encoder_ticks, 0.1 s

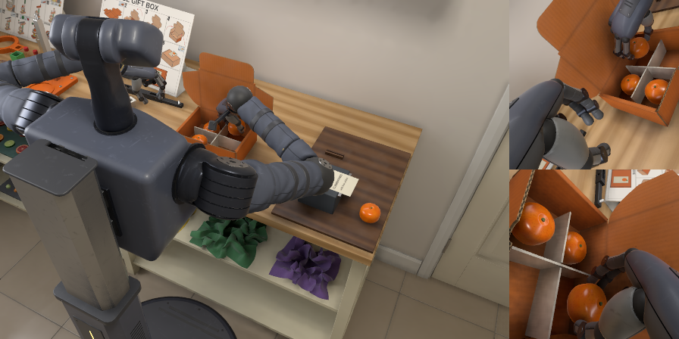R joints 57 20 -68 98 39 -66 -4, 565 25 880, 35 -16 -92, 39 92 -1, 47, tips 16 15 125, 24 77 125, 6 78 126, -10 42 56, -22 42 51. L joints 35 78 -34 128 74 -53 11, 463 258 972, 12 -8 -99, -81 57 -14, 31, tips 15 -24 124, 24 -70 125, 7 -70 125, -10 -40 66, -21 -39 60. Torso joints 673. Base. Camera -452 -531 1815, 65 31 -70, 45 -89 2
2699,2280,1279,3167,2497,1298,2005,47,16,15,125,24,77,125,6,78,126,-10,42,56,-22,42,51,2442,2933,1659,3501,2895,1450,2178,31,15,-24,124,24,-70,125,7,-70,125,-10,-40,66,-21,-39,60,673,0,0,2048

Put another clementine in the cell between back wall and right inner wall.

2670,2281,1268,3151,2470,1334,2002,33,16,27,123,24,72,125,6,72,124,-10,42,56,-22,42,51,2441,2935,1659,3500,2897,1452,2177,30,15,-24,124,24,-70,125,6,-70,125,-10,-40,66,-21,-39,60,673,0,0,2048
